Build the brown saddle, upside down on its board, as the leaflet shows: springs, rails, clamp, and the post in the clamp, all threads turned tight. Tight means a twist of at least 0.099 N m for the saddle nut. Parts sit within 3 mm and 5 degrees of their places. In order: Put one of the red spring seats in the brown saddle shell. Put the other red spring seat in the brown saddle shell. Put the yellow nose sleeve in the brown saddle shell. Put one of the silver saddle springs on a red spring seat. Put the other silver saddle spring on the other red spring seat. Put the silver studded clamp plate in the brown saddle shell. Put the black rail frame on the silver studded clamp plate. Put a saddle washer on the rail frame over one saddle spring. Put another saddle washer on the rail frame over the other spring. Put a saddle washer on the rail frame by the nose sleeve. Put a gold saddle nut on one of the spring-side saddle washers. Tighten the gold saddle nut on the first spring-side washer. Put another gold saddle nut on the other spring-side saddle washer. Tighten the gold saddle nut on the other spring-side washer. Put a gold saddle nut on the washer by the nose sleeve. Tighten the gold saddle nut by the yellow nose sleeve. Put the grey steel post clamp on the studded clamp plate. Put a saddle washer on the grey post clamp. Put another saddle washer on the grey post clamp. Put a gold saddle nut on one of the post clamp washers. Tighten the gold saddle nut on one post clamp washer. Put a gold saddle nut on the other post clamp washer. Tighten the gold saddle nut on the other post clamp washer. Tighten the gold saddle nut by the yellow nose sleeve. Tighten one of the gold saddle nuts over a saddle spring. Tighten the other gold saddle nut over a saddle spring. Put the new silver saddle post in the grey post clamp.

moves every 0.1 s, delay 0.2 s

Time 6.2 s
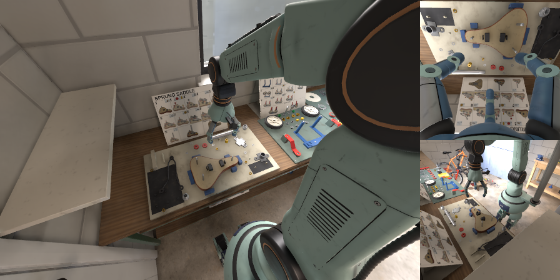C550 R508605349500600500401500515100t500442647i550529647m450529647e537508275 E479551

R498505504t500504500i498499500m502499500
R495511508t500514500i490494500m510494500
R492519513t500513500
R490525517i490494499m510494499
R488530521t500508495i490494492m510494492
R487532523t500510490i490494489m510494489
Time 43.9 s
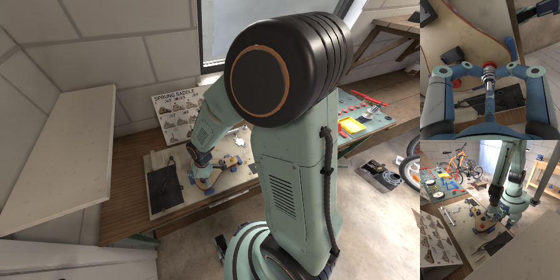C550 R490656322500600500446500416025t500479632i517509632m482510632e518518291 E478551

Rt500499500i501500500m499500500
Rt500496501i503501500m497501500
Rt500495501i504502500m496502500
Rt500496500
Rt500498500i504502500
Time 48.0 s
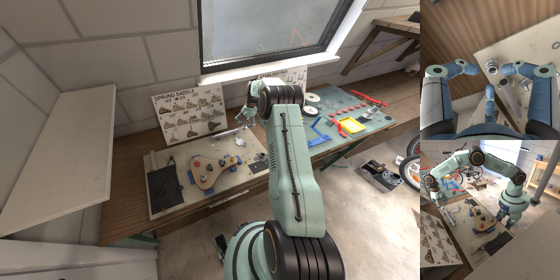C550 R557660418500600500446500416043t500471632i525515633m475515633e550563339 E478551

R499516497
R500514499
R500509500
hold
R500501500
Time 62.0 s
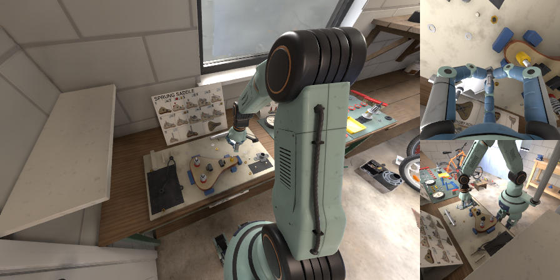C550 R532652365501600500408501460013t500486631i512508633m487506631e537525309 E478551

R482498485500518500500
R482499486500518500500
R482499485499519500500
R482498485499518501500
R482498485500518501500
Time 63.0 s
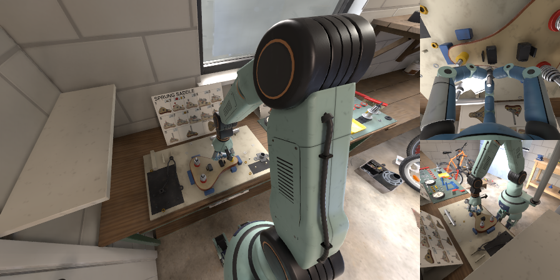C550 R512651349500600500404500527013t500486631i512508633m487506631e529520300 E478551

R482499486500518500500
R482499486500518501500
R483499486500518501500t500507496i488490488m513497492
R484499487500516500500
R489504491499511500500
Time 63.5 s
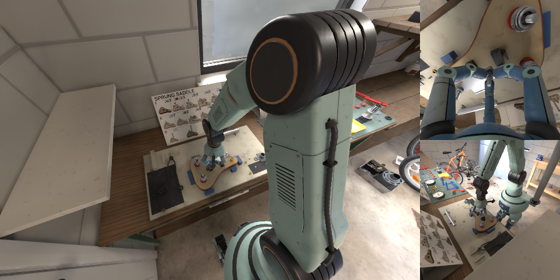C550 R502651341500600500419500559013t500486631i512508633m487506631e526518296 E478551

R494509495499507500500
R498507498
hold
hold
R500500500
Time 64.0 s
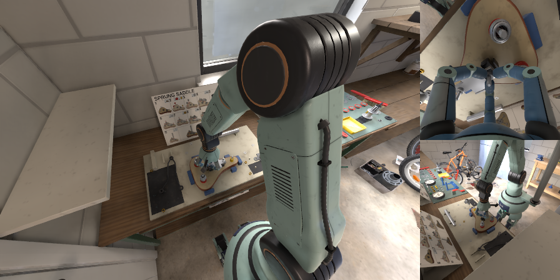C550 R498653337500600500429500570013t500486631i513507633m487506631e523519296 E478551

R500501500500499500500
R500502500500497499500
R499503500499494498500
R499504500498492498500
R499504500498493498500
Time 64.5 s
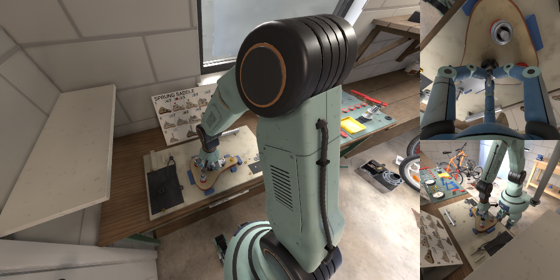C550 R498654337501600499427501568013t500486631i513507633m487506631e523519296 E478551

hold
R500500500500499499500
hold
hold
R500500500
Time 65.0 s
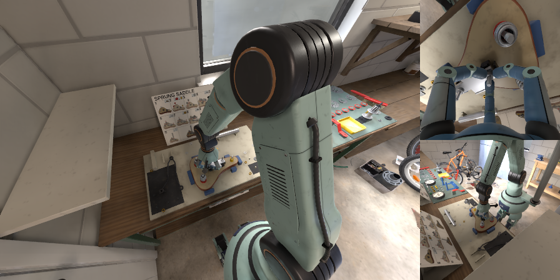C550 R497655337504600497422504562013t500486631i513507633m487506631e521521298 E478551

R500502500500502501500
R500504501500504502500
R500505501
R500505500
R501505500
R500499500t500507496i487490488m513498493
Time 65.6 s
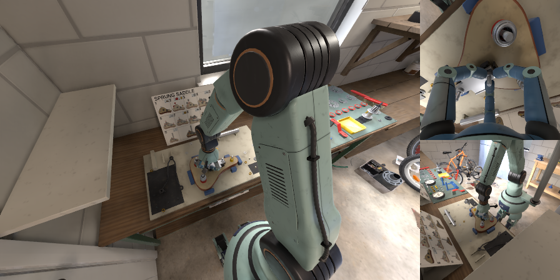C550 R497656337502600497424503565013t500486631i513507633m488507631e521522299 E478551

R500499500
hold
hold
hold
hold
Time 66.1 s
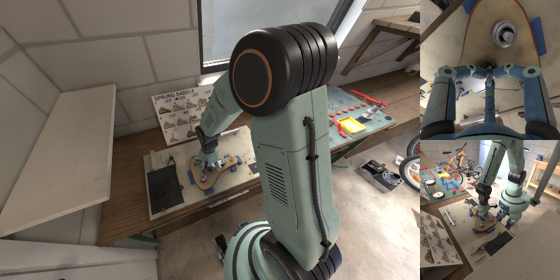C550 R497657337502600497424503565013t500486631i513507632m488507631e521522299 E478551

Rt500505498i491493493m508498496
Rt500501499i498498498m502499499
Rt500498500i501501500m499501500
Rt500497500i503502500m497502500
hold
Ri502501500
Rt500499500i501501500
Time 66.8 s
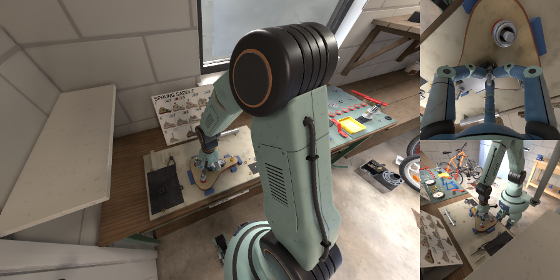C550 R497657337502600497424503565016t500484631i514508632m487508631e521522299 E478551

Rt500499501m499501501
hold
Rt500499501m499501501
hold
R500498500
R500490500m498501501
R498480499500501500500m499500501
R491471498500503500500
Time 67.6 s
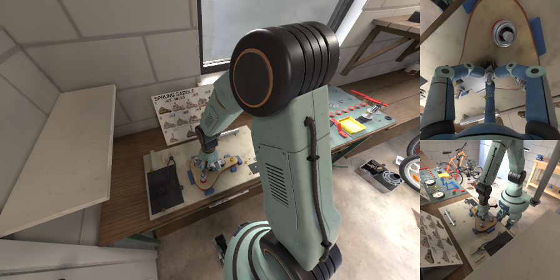C550 R497656337502600497424503565021t500481633i516509632m484509632e521521299 E478551

R482469497500507500500t500492500i507505500m493504500
R470479496501511500500t500485503i517510507m484509506
R461494494501514500500t500482507m485509507
R455505493500517500500
R453511492500518501500i504502502
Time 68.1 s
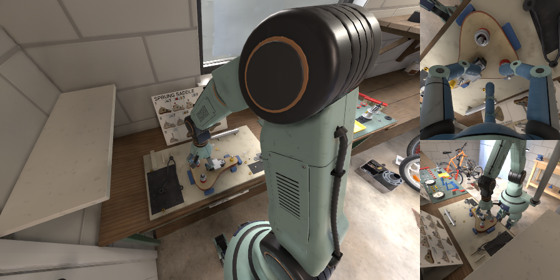C550 R490643336502600498431502572036t500474633i522513634m478513634e522517291 E478551

R452514492501518501500
R452515492501518501500
R453516492501517501500
R457519493501516501500
R467526494501512501500
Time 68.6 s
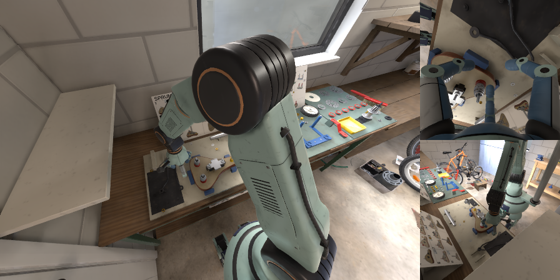C550 R462649331501600499461501592060t500462640i533519640m468519640e508524294 E478551

R479530496500508501500
R490527498500504501500
R497519500
R500510500
hold
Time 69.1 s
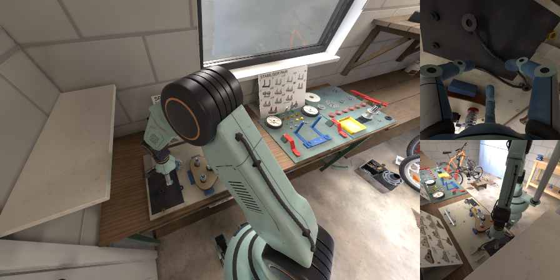C550 R449662329501600500477501597060t500462640i533519640m468519640e495534297 E478551

hold
R501492500
R501484500
R500475500
R499470500
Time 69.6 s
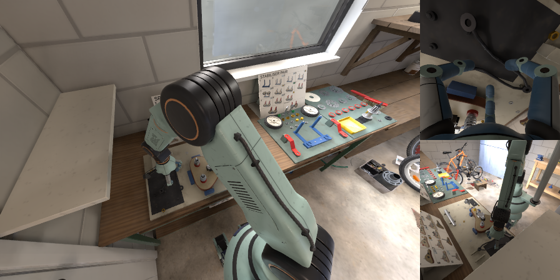C550 R449662329500600500477500597060t500462640i533519640m468519640e495535298 E478551

R500474500
R500482500
R500491500
hold
hold
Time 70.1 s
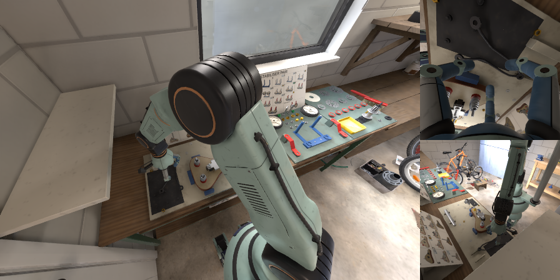C550 R449650329500600500477500597060t500462640i533519640m468519640e500528294 E478551

hold
R500493500
R500484500
R500475500
R500470501
R499474501
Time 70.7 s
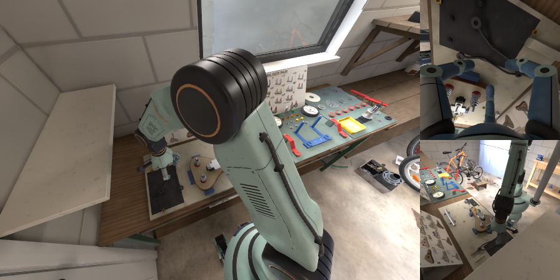C550 R449647329500600500477500597060t500462640i533519640m468519640e502527292 E478551

R499482500
R500490500
R500497500
hold
hold
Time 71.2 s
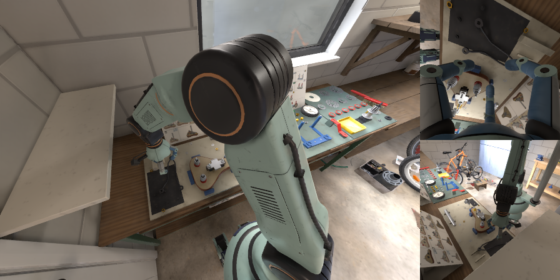C550 R449635329500600500477500597060t500462640i533519640m468519640e506522289 E478551

R500509499500501500500
R501520498500502500500
R501532496500502500500
R501542495500503500500
R500546494500503501500
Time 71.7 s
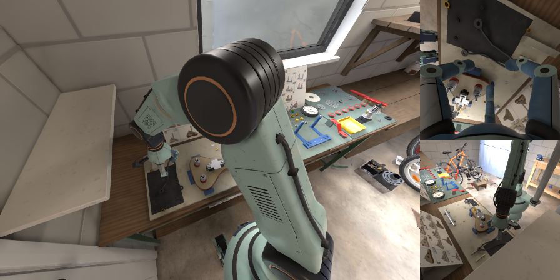C550 R449641329500600500479500598060t500462640i533519640m468519640e505524290 E478551

R500545494501503501500
R501534496
R501522497500501500500
R500510498
hold
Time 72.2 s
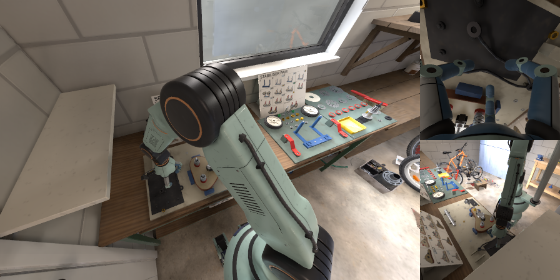C550 R449662326500600500483500599060t500462640i533519640m468519640e496533296 E478551

R500500500
hold
R500501500
R500506500
R499512500
R499513501
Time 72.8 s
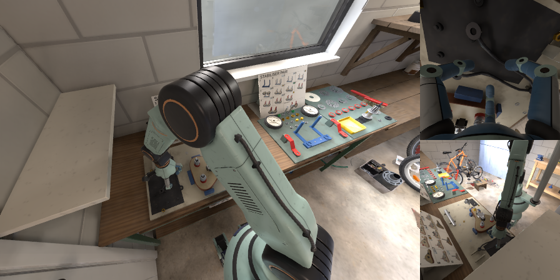C550 R449664326500600500483500599060t500462640i533519640m468519640e494534297 E478551

R500511501
R501506500
hold
hold
hold
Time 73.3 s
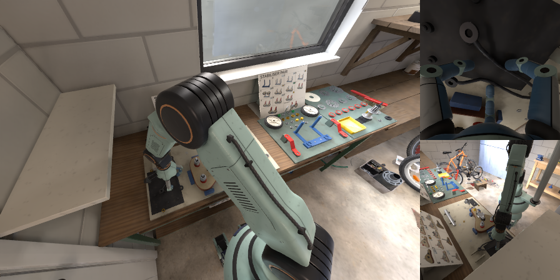C550 R449669326500600500483500599060t500462640i533519640m468519640e492538298 E478551

Rt500503497i498499498m501499498
R500501500t500504499i495498499m504498499
R500503500t500501499i496498495m503498495
R500504500t500503496i497498494m503498494
R499503500i498499495m502499495
R499503500t500503496i502501502m498501502
hold
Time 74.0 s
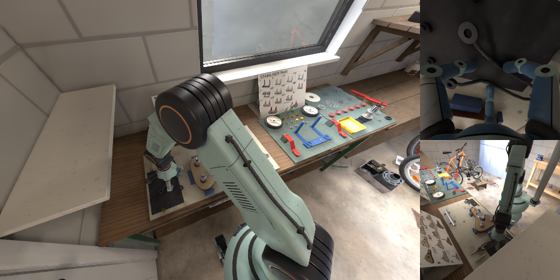C550 R449671326500600500483500599052t500466636i530516635m470517635e492538299 E478551

Rt500502499
Rt500501500i498500499m502500499
Rt500503501i492496497m508496497
Rt500506499i487493494m513493494
Rt500505499i489494495
Rt500501500i492497497m508497497
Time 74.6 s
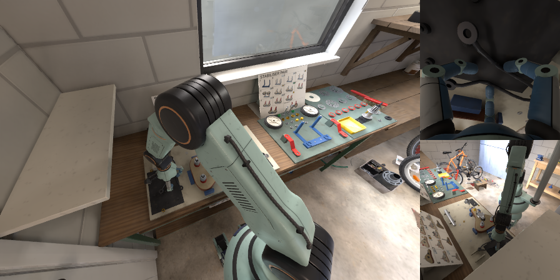C550 R449671326500600500483500599052t500469633i530517636m469517636e491539299 E478551

Rt500498501i494499498m506499498
Ri493499498m507499498
Rt500498500i497502498m504502498
R500495500t500499499i496502497m504502497
R500486500m505502497
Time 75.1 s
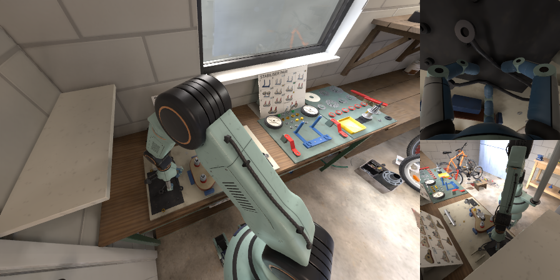C550 R449671326500600500483500599045t500471634i529513635m471513635e491539299 E478551

R500473500i494501496m506501496
R501460500500501500500
R504453501500503500500i493500497m507499497
R508451503500507500500i492499497m508499497
R514459504500512501500i491499497
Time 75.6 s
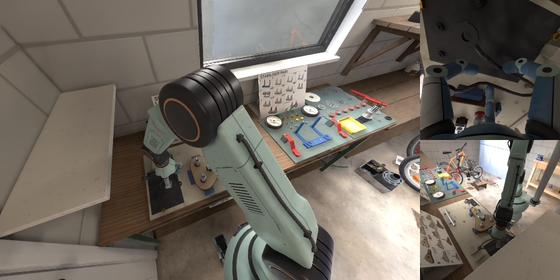C550 R449660326500600500484500599048t500470633i529516633m471516633e496532295 E478551

R519472505499515501500i490498497m509498497
R522485506499517501500m510498497
R522494506500518501500i489498497
R523499506500519500500i489498496m511497496
R524501506499519500500i488498496m512497496
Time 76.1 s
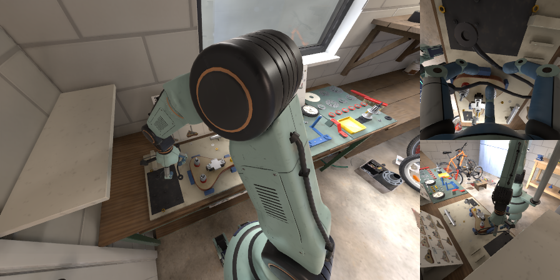C550 R456642328498600500503500600048t500470633i529516633m471516633e509521290 E478551

R523502505499518501500
R523502506499518501500i487498495m513497495
R523502505499518501500i487497495
R522502505500518501500i486497495m514498494
R523502506499518501500m515498494
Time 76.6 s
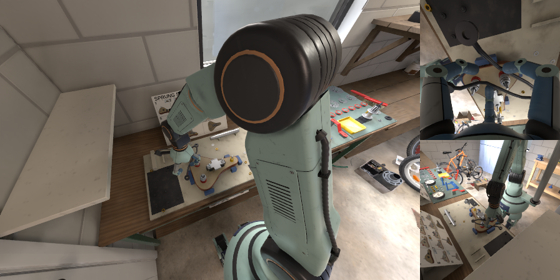C550 R470642331496600499541503591047t500470633i529516633m471515634e516518290 E478551

R524502506499518501500i485497494
R523502506499518500500m516498494
R523502505499519500500i484497493m516498493
R523502505499519501500m517498493
R523502506499518501500i483497493
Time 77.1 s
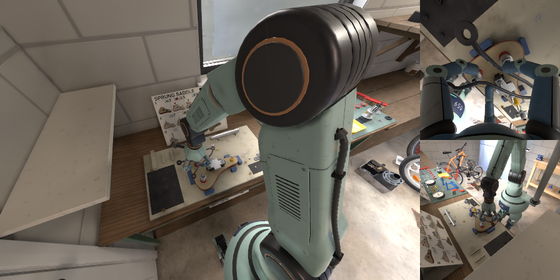C550 R482644334493600499569505572047t500470633i528515634m471515634e522516290 E478551

R523502506498518500500m518498492
R522502505498517500500i482497492
R517505504499513501500m519498492
R510509502500508500500m519498491
R505509501500504499500i481497491m520498491
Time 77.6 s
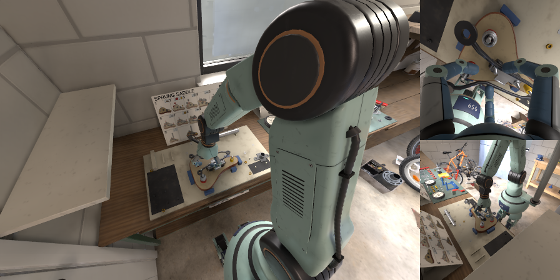C550 R495645337491600499590509543047t500470633i528515634m471515633e527515291 E478551

R502504501
R501501500500501500500i480497491m521497490
Ri480497490
Ri479497490
Rm522497489
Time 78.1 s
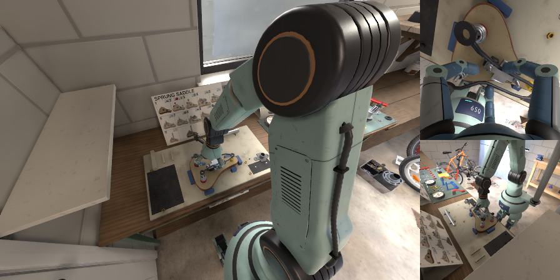C550 R498648338490600499593509536047t500470633i528515633m471515633e527516293 E478551

Ri479497489
Ri478497489m523497489
Rm523497488
hold
Ri477496488m524496488
hold
Ri476496488m525496487
Ri476496487
hold
Ri475496487m526496486
Ri475496486
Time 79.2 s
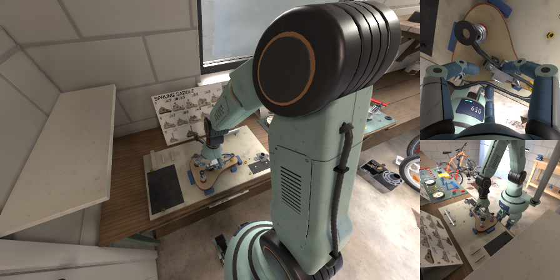C550 R498648338490600499593509536047t500470633i528515633m472515633e527516293 E478551

hold
R500501500500499499500i474496486
R501502501500499498500i474496485m527496485
R501503501500499497500i473496485
R502504501500498496500m528496485
R502503501499499497500m528496484
Ri472496484
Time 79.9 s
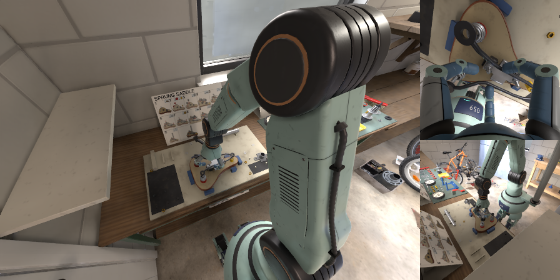C550 R498649338494600499593506537047t500470633i528515633m472515633e526517294 E478551

R500500500500500499500m529495484
Rm529495483
hold
Ri471496483m530495483
R501502500m530495482
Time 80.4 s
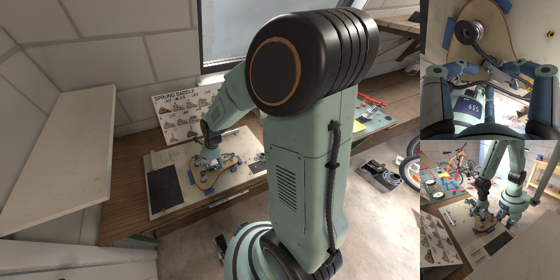C550 R499650338496600498593504538047t500470633i528515633m472515633e525518295 E478551

R501504499499500501500
R501505499498500501500i470496482
R500505499m531495481
R500506500
R500506500i469496482
R501505500
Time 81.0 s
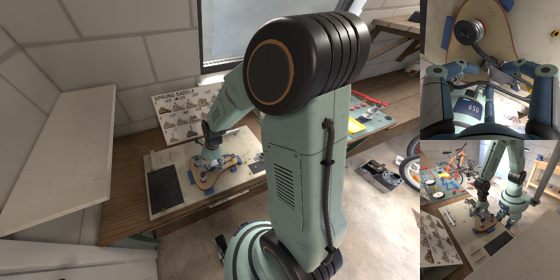C550 R499652338495600496592506538046t500470633i528515633m472515633e525519296 E478551

R501504500i469495481m532496480
R500503500
Ri468495481
Rm533496480
Rm533496479
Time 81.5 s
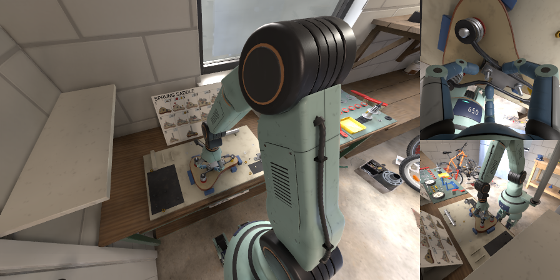C550 R499655338495600496593506538046t500470633i528515633m472515633e524520298 E478551

R500499500t500498500i469497481m531497480
R500498500
R500496500t500496502i470498485m531498484
R500496500i470498486m531499485
R501496500t500496505i470499491m531500490
R501495500t500496504i470500491
R501494500t500496504i471500493m530501492
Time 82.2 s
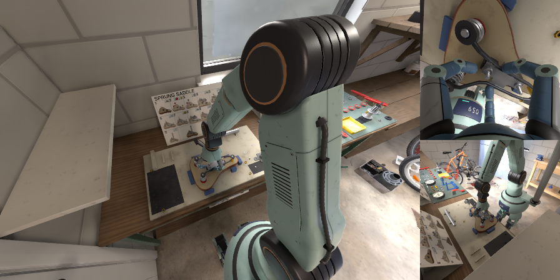C550 R499654338495600496592506538049t500467634i528516633m472515633e524520297 E478551

R501493500t500499502i471500492m529501491
R501493501500500500500i472500491m528500491
R501495501i473500490m526500490
Rm525500489
Ri475500489m524501489
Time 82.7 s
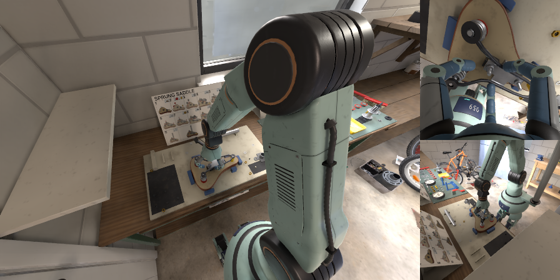C550 R499651338495600496592506538052t500463639i528518640m473518640e525518296 E478551

Rt500499500i476500489m523501489
Ri477500490m522501490
R501501500t500499500i478500490m521501490
Rt500497503i480502495m519503495
Rt500497504i481502497m518503497
Ri483503497m517504498
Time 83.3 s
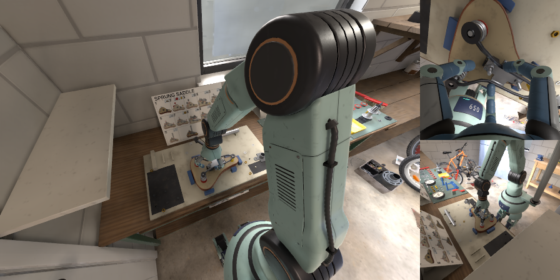C550 R499651338495600496592506538053t500462639i528518640m473518640e525518295 E478551

R501500501t500499501i484503497m515504498
Ri486503496m514503497
Ri487503497m512504497
Rt500497503i491505501m509505501
Ri493505502m507506502
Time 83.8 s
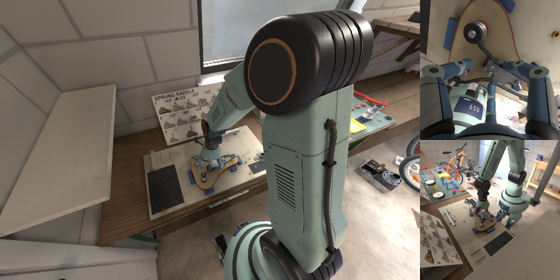C550 R498651338495600496592506538057t500459643i527520643m472520643e525518296 E478551

Ri494505502m506506502
Rt500499501i496506501m504506501
Ri498506501m502503501
Ri501502500m500501500
Ri503502500m497501500
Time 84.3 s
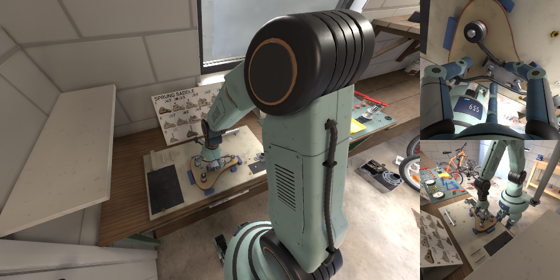C550 R498651338495600496592506538063t500456646i527525646m473527647e525518295 E478551

Ri505500500m495501500
Ri509496500m491496500
Ri509495500m492495500
Rm494496500
R500497500
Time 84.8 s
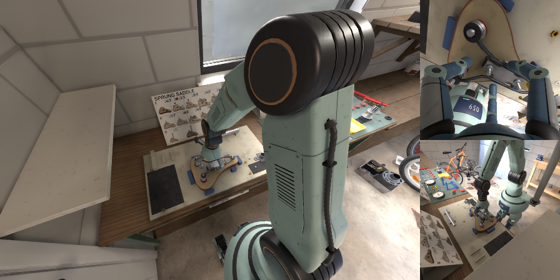C550 R499651338495600496592506538069t500456646i533525647m467525647e525518296 E478551

R500489500
R500482500
R500481500
R500483500
R500491500
